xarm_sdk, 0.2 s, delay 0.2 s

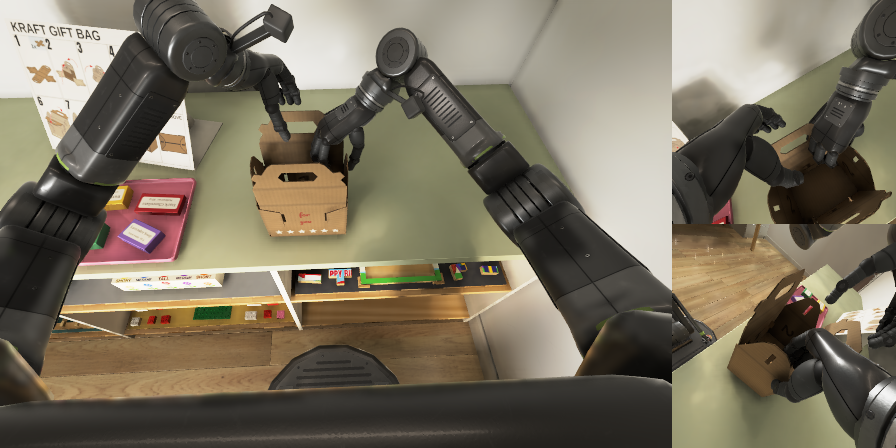R 487 -26 940, -11 2 -99, -21 98 4, 30, tips 15 24 125, 21 69 126, 4 69 125, -12 70 122, -26 72 109. L 517 63 1045, -4 -31 -95, -99 13 0, 81, tips 15 0 124, 21 -93 125, 4 -99 125, -12 -99 122, -28 -101 104. Base. Head -2 57. Camera 76 -2 1389, 52 -2 -85, -4 -100 0
right.set_servo_cartesian([487.1, -26.1, 939.9, 177.7, -5.8, -167.4])
right.set_gripper_position(263)
right.move_thumb(14.7, 24.2, 124.7)
right.move_index(20.6, 68.9, 125.6)
right.move_middle(3.6, 68.9, 125.3)
right.move_ring(-12.3, 69.9, 122.4)
right.move_little(-25.6, 72.0, 108.9)
left.set_servo_cartesian([516.6, 62.8, 1045.4, -180.0, -18.1, -97.4])
left.set_gripper_position(716)
left.move_thumb(15.2, 0.2, 124.2)
left.move_index(20.6, -92.7, 125.0)
left.move_middle(4.3, -98.6, 125.1)
left.move_ring(-12.0, -98.7, 121.7)
left.move_little(-27.9, -101.0, 104.1)
base.move(0.0, 0.0, 0.0)
head.move(-2.3, 56.9)

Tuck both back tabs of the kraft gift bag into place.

right.set_servo_cartesian([487.9, -25.7, 936.9, 177.5, -6.5, -167.4])
right.set_gripper_position(267)
right.move_thumb(14.6, 24.3, 124.7)
right.move_index(20.4, 68.8, 126.0)
right.move_middle(3.7, 68.2, 125.2)
right.move_ring(-12.4, 69.0, 121.4)
right.move_little(-22.3, 73.3, 108.5)
left.set_servo_cartesian([521.5, 61.2, 993.7, -179.8, -18.0, -97.3])
left.set_gripper_position(566)
left.move_thumb(15.2, -9.1, 124.2)
left.move_index(20.6, -83.0, 125.0)
left.move_middle(4.3, -90.6, 125.1)
left.move_ring(-12.2, -90.7, 121.6)
left.move_little(-27.8, -96.5, 106.4)
base.move(0.1, 0.1, 0.0)
